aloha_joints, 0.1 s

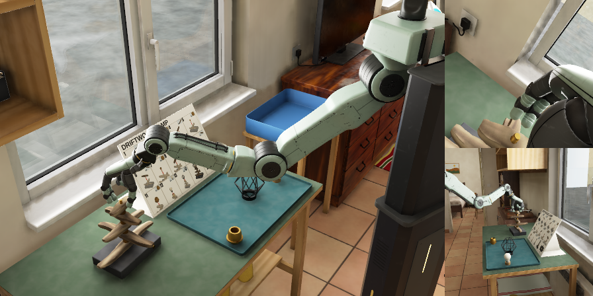R joints -61 44 67 -11 -75 31, 469 669 232, -8 12 -99, 85 53 0, 48, tips 20 23 149, 31 89 150, 8 89 150, -13 48 80. Torso joints 704. Base. Camera -765 1050 1196, 72 -45 -53, -53 -85 0
[-1.061, 0.761, 1.174, -0.198, -1.304, 0.541, 0.41, 0.020, 0.023, 0.149, 0.031, 0.089, 0.150, 0.008, 0.089, 0.150, -0.013, 0.048, 0.080, 0.704, 0.000, 0.000, 0.000]

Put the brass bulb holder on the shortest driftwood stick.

[-1.036, 0.711, 1.332, -0.153, -1.403, 0.446, 0.52, 0.020, 0.016, 0.149, 0.031, 0.096, 0.150, 0.008, 0.096, 0.150, -0.013, 0.048, 0.080, 0.704, 0.000, 0.000, 0.000]
